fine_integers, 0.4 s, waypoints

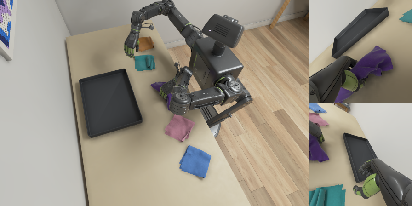R 430 -291 949, -1 1 -100, 71 71 0, 41, tips 15 19 124, 21 75 125, 4 75 125, -12 76 122, -28 78 109. L 303 -18 794, 0 -1 -100, -100 3 0, 20, tips 15 -32 124, 21 -67 125, 4 -68 125, -13 -62 122, -27 -64 109. Base. Camera 619 626 1835, -18 -49 -85, -94 33 0
42980,-29132,94902,-12027,-28932,-101,4119,1517,1890,12404,2127,7496,12532,410,7521,12515,-1237,7567,12161,-2758,7760,10941,30283,-1830,79424,21827,-22528,148,2019,1526,-3208,12375,2118,-6698,12488,407,-6755,12503,-1263,-6213,12170,-2733,-6398,10922,0,0,0

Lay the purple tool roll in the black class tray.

43007,-29169,94874,-11985,-28937,-31,4147,1527,1867,12405,2122,7459,12533,413,7528,12511,-1233,7555,12157,-2764,7752,10937,30258,-1821,79247,21839,-22527,141,1243,1526,-3806,12273,2118,-6296,12489,407,-6554,12502,-1263,-6193,12168,-2726,-6378,10921,1,-4,0
